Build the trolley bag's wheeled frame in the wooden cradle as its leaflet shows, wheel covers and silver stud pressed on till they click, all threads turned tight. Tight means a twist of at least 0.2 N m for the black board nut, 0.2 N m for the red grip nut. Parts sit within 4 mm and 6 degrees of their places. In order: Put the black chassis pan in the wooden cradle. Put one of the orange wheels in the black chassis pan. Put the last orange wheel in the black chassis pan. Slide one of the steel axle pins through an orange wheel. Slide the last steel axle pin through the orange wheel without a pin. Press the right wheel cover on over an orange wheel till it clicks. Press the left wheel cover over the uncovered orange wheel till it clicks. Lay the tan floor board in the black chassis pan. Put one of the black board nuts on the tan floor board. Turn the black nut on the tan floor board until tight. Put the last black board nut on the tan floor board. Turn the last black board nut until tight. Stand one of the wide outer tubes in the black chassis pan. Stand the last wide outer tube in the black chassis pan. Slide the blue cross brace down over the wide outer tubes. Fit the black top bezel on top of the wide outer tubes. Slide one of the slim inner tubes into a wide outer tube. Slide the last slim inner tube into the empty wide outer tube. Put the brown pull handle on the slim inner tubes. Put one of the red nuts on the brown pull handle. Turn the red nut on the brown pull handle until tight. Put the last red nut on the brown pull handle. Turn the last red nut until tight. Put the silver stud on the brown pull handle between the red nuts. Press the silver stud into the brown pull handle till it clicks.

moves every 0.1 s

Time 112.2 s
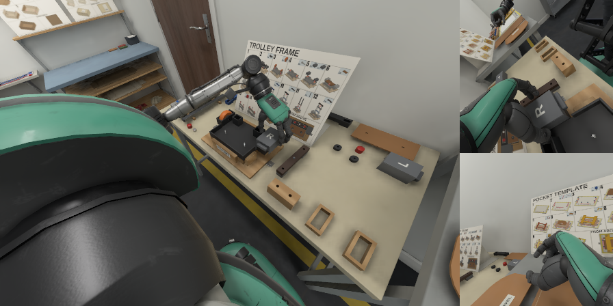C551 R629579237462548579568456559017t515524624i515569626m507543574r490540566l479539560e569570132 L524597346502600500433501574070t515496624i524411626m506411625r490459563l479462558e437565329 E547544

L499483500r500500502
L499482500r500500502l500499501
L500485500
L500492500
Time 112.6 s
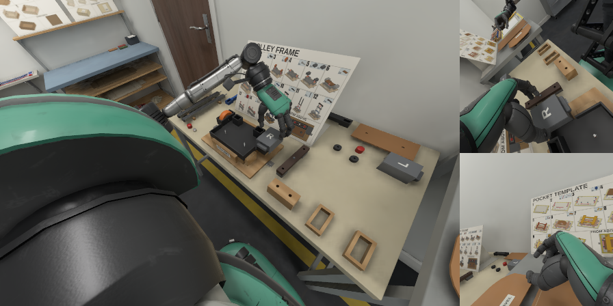C551 R629579237462548579568456559017t515524624i515569626m507543574r490540566l479539560e569570132 L524591346502600500433501574070t515496624i524411626m506410625r490460566l478461559e438563330 E547544

hold
hold
hold
E489499
E464495
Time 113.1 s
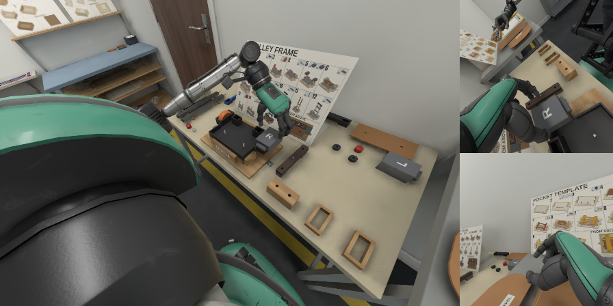C551 R629579240460548579567456560017t515524624i515569626m507543574r490540566l479539560e570570133 L522590346502600500431501573070t515496624i524411626m506410625r490460566l478461559e436563329 E546544

E430490
E402486
E390484
E400486
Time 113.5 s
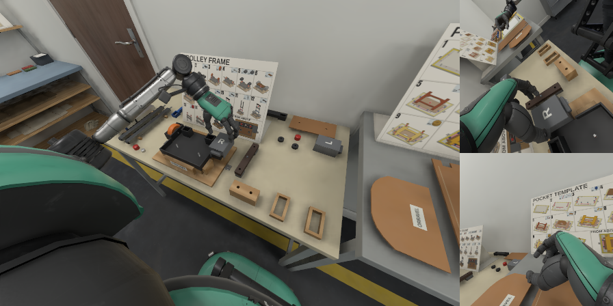C550 R617579285435548559541456580017t515524624i515569626m507543574r490540566l479539560e600570164 L478590345502600501410501543070t515496624i524411626m506410625r490460566l478461559e404563299 E525541

E430490
hold
hold
hold
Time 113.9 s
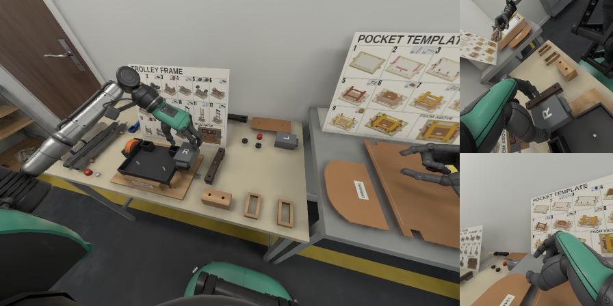C549 R605580305425548546525456586017t515524624i515569626m507543574r490540566l479539560e610570183 L457591339502600501403501526070t515496624i524411626m506410625r490460566l478461559e393564280 E514540

hold
hold
hold
L511495503500495500500t500502500i500498500m500498500
L523490506500490500500t500503500i500497500m500497500
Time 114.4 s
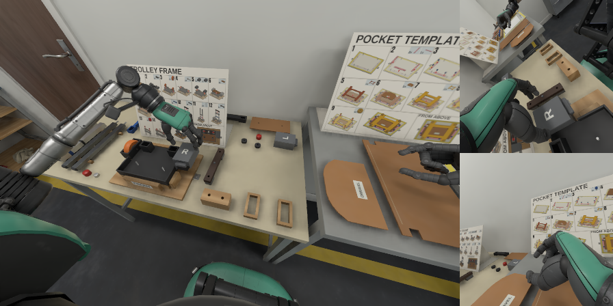C549 R605580305425548546525456586017t515524624i515569626m507543574r490540566l479539560e611570183 L460590340502600501402502522072t515497624i524410626m506409625r490460566l478461559e394564280 E514540

L535486509500485500500i500497500
L540484511500482500500
L543483511500481500500
L543482511500480500500
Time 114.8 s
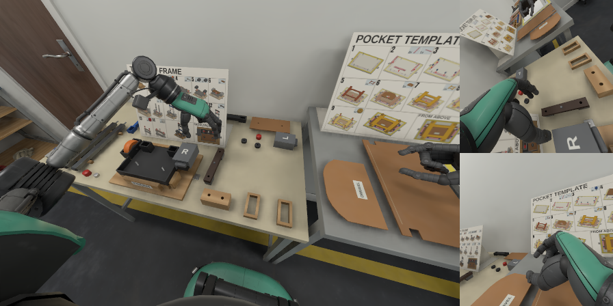C549 R605580305425548546525456586017t515524624i515569626m507543574r490540566l479539560e611570183 L475584344501600500400501498076t515499624i524408626m506408625r490460566l478461559e400566286 E514540

L543483511500480500500
L543483512500480500500
L543486512500480500500
L543490512500480500500
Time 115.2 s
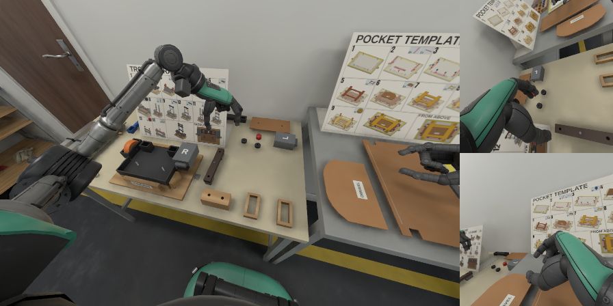C549 R605580305425548546525456586017t515524624i515569626m507543574r490540566l479539560e611570183 L493578349501600499405500470076t515499624i524408626m506408625r490460566l478461559e411566294 E514540

L542497512501480500500
L542503512501480499500
L543510512501480499500
L543515513500481500500e532502511
